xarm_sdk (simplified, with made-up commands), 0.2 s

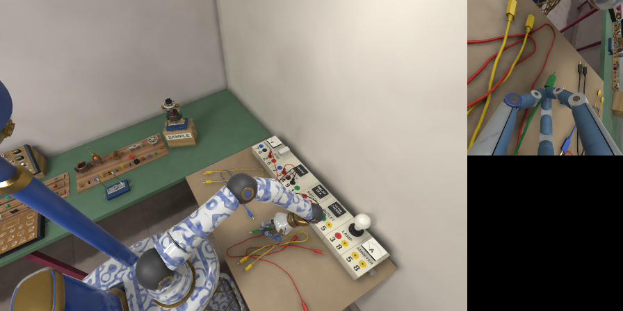R 455 43 47, -61 40 -68, 17 91 38, 0, tips 0 -6 146, 8 4 146, -6 6 148. Base. Camera 233 -305 1052, 24 60 -76, 88 -47 -10
arm.set_servo_cartesian([454.6, 42.7, 46.8, 151.1, -38.7, -171.4])
arm.set_gripper_position(0)
arm.move_thumb(0.0, -6.1, 145.8)
arm.move_index(7.6, 4.2, 146.3)
arm.move_middle(-6.2, 6.3, 147.7)
base.move(0.0, 0.0, 0.0)

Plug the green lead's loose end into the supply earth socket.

arm.set_servo_cartesian([452.3, 44.2, 56.6, 151.0, -38.9, -171.3])
arm.move_thumb(0.0, -3.8, 144.8)
arm.move_index(3.4, 2.1, 144.1)
arm.move_middle(-0.6, 0.3, 143.7)
